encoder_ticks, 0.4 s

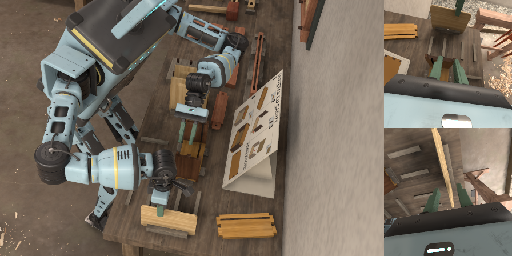R joints 117 65 -90 104 88 -88 19, 495 -375 129, 1 0 -100, 34 -94 1, 40. L joints 104 20 -83 116 57 -53 26, 432 -121 173, 22 -72 -65, -96 -28 -2, 26. Torso joints 383. Base. Camera 922 -1119 1391, -30 63 -72, 87 49 7
3375,2791,1023,3231,3052,1045,2259,40,3228,2273,1104,3372,2697,1448,2346,26,383,0,0,2048

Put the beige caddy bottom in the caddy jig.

3335,2793,1015,3226,3030,1091,2260,40,3187,2332,1108,3582,2599,1351,2480,26,383,0,0,2048
